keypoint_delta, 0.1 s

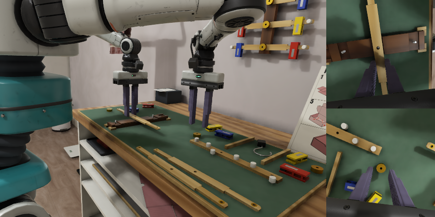R 127 213 720, 0 100 0, -79 0 62, 38. L -122 233 879, 0 100 0, -80 0 -60, 20. Base. Camera 279, 1 23 97, 100 -4 0

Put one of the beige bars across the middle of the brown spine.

R500500500 L500509500516500512483500488 B500500500
